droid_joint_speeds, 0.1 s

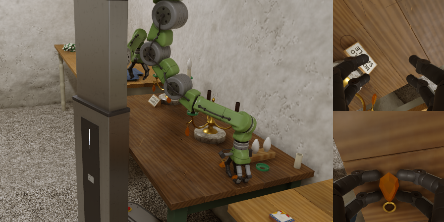R joints 74 -21 52 48 152 94 15, 177 -536 -3, 0 -1 -100, 47 88 -1, 22, tips 18 -19 131, 18 20 130, -18 19 130, -18 -19 131. L joints 30 -11 58 62 55 -142 -31, 440 407 188, 0 0 -100, -55 83 0, 63, tips 19 40 147, 18 -39 146, -18 -40 147, -18 40 146. Torso joints 797. Base. Camera -895 -1159 722, 67 66 -34, 71 -70 5

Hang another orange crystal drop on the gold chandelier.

[0.00, 0.00, 0.00, 0.00, 0.00, 0.00, 0.00, 0.87, 0.000, 0.011, -0.002, 0.000, -0.012, 0.000, 0.000, -0.016, -0.001, 0.000, 0.016, 0.000, 0.00, 0.00, 0.00, 0.00, 0.00, 0.00, 0.00, 0.49, 0.000, 0.000, 0.000, 0.000, 0.000, 0.000, 0.000, 0.000, 0.000, 0.000, 0.000, 0.000, 0.000, 0.000, 0.000, 0.00]
